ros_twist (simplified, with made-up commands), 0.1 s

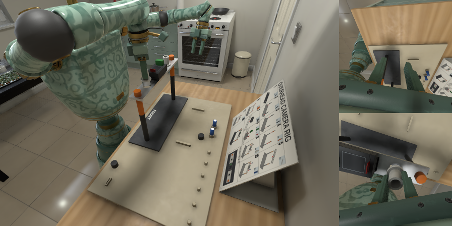R 344 -44 329, 1 0 -100, 50 -86 1, 27. L 424 406 255, -9 -33 -94, 96 -28 1, 40. Base. Camera 677 -558 632, -33 69 -64, 92 38 -5

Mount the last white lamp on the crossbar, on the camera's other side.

right_twist: {linear: {x: 0.003, y: -0.004, z: -0.019}, angular: {x: 0.00, y: 0.00, z: 0.00}}
right_gripper: {position: 0.016}
left_twist: {linear: {x: 0.000, y: 0.000, z: 0.000}, angular: {x: 0.00, y: 0.00, z: 0.00}}
left_gripper: {position: 0.040}
cmd_vel: {linear: {x: 0.000, y: 0.000}, angular: {z: 0.00}}
